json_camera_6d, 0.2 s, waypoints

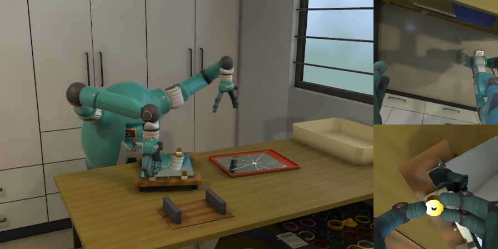R -129 188 1544, 1 97 24, 33 -23 91, 15, tips 0 -20 129, 12 12 131, -12 13 131. L 204 -88 2169, 0 96 26, -79 16 -59, 126, tips 0 75 145, 12 -74 147, -12 -74 147. Base. Camera 640, 0 -97 -26
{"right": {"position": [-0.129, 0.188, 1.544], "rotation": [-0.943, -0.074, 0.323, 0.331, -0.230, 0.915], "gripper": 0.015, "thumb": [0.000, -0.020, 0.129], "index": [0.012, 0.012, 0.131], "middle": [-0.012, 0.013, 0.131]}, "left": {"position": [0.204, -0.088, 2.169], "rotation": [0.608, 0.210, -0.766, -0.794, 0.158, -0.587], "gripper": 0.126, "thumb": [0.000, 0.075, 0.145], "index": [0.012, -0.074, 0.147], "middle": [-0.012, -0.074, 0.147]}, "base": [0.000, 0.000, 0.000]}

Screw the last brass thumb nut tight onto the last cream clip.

{"right": {"position": [-0.130, 0.189, 1.544], "rotation": [-0.895, -0.103, 0.434, 0.446, -0.218, 0.868], "gripper": 0.000, "thumb": [0.000, -0.007, 0.123], "index": [0.012, 0.002, 0.125], "middle": [-0.012, 0.001, 0.124]}, "left": {"position": [0.203, -0.088, 2.169], "rotation": [0.608, 0.210, -0.766, -0.794, 0.158, -0.587], "gripper": 0.126, "thumb": [0.000, 0.075, 0.145], "index": [0.012, -0.074, 0.147], "middle": [-0.012, -0.074, 0.147]}, "base": [0.000, 0.000, 0.000]}
